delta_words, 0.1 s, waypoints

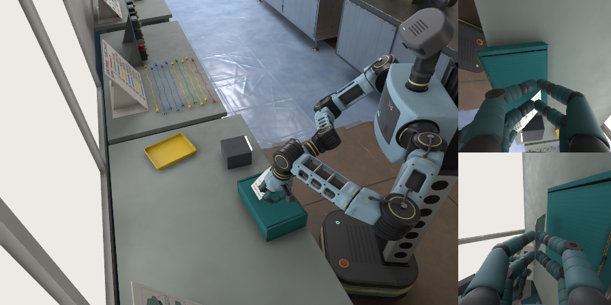R 116 873 814, -85 41 -33, 38 91 15, 0, tips 18 -5 131, 19 8 131, -19 7 131, -19 -6 131. L 92 869 704, -16 98 14, -95 -12 -30, 0, tips 19 10 127, 19 -4 125, -19 -6 126, -19 6 127. Base. Camera 1820, -4 68 73, 100 6 0

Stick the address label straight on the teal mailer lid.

R right 2 down 13 near 24 ccw 1t500504498i500495498m500495498r500505498 L left 12 down 9 near 40 tipnear 2 ccw 5 tipright 2 open 22t500510504i500485506m500487505r500513505 B500500500
